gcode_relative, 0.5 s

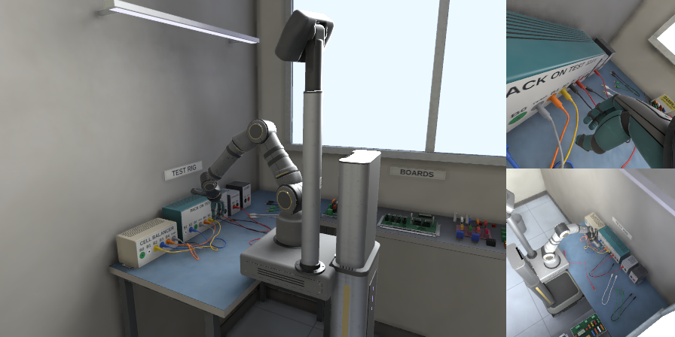R 477 -93 97, 10 7 -99, 7 -100 -7, 20, tips 13 23 105, 18 56 106, 3 56 106. Base. Camera -375 999 625, 50 -84 -22, -86 -51 -2

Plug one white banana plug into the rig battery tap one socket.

G91 G1 X-21.3 Y-111.1 Z3.2 A-0.5 B-0.3 C10.8 S20.3
